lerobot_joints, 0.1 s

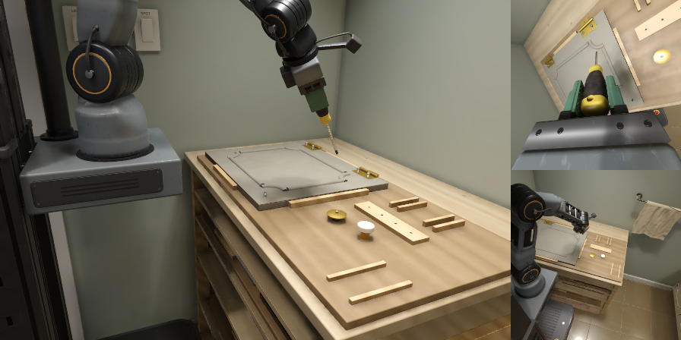R joints 29 8 124 47 34 -44, 466 -138 244, 51 19 -84, -27 -89 -37, 33. Torso joints 531. Base. Camera 50 -822 362, 35 87 -33, 93 -37 1
{"j1.pos": 29.3, "j2.pos": 8.2, "j3.pos": 123.9, "j4.pos": 47.4, "j5.pos": 34.4, "j6.pos": -44.1, "grip.pos": 35, "t1.pos": 531.0, "forward.pos": 0.0, "left.pos": 0.0, "turn_left.pos": 0.0}

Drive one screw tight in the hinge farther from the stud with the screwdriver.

{"j1.pos": 22.4, "j2.pos": 9.9, "j3.pos": 120.1, "j4.pos": 38.9, "j5.pos": 35.9, "j6.pos": -54.0, "grip.pos": 1, "t1.pos": 531.0, "forward.pos": 0.0, "left.pos": 0.0, "turn_left.pos": 0.0}
